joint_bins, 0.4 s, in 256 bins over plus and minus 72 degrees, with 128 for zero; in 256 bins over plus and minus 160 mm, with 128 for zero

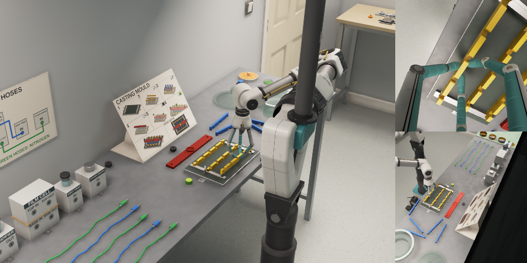R joints 43 91 -71 133 73 -69 50, 342 -418 51, -1 4 -100, 100 -8 -1, 17, tips 0 -7 200, 15 11 199, -16 10 199. Torso joints 501. Base. Camera -418 1357 1298, 41 -76 -51, -88 -48 0

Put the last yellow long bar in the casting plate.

127 127 128 127 127 128 127 3 128 128 128 128 128 128 128 128 128 128 128 128 128
